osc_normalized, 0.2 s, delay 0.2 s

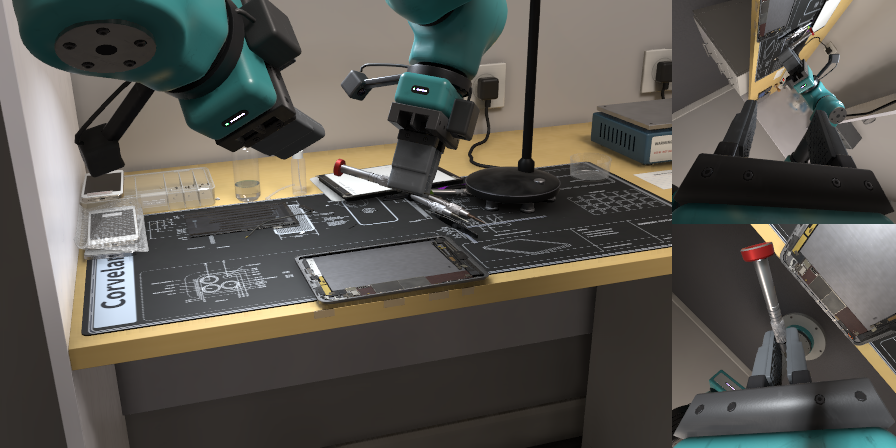R 747 -8 131, -15 45 -88, 50 -73 -46, 10. L 629 201 269, 41 -75 -51, 72 -8 69, 57. Camera 123 465 393, 80 -48 -37, -53 -85 -4

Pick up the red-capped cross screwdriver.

[-0.072, -0.014, 0.069, 0.177, -0.260, 0.398, 1.00, 0.060, -0.115, 0.008, 0.109, -0.111, -0.191, -0.01]
